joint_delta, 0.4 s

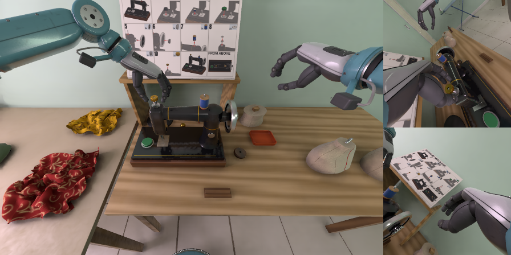R joints 118 77 -89 134 50 -48 58, 531 -237 368, 55 18 -81, 77 25 58, 22, tips 15 28 124, 23 65 126, 7 65 125. L joints 116 35 -95 78 126 -69 -44, 565 123 288, 0 1 -100, -12 99 1, 40, tips 15 -22 124, 24 -76 126, 6 -79 125. Torso joints 226. Base. Head 0 46. Camera 182 -1 541, 70 0 -72, 0 -100 0

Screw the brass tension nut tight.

R501500501500501499499500i500500500m500500500 L528490501478519474500498t500502500i500502500m500505500 B500500500
